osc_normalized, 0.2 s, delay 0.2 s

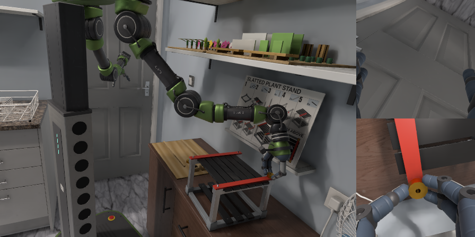R 383 -773 1010, 4 9 -100, 43 90 10, 16, tips 0 -16 144, 12 17 146, -12 17 146. L 532 685 1111, 33 34 -88, -94 6 -33, 126, tips 0 75 145, 12 -74 147, -12 -74 147. Base. Camera -440 -1066 1471, 66 68 -32, 73 -67 8

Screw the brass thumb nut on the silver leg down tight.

[0.001, -0.001, -0.003, -0.003, 0.001, -0.054, 0.72, 0.000, -0.052, 0.016, 0.000, 0.044, 0.013, 0.000, 0.047, 0.014, 0.000, 0.000, 0.000, 0.000, 0.000, 0.000, -1.00, 0.000, 0.000, 0.000, 0.000, 0.000, 0.000, 0.000, 0.000, 0.000, 0.000, 0.000, 0.000]
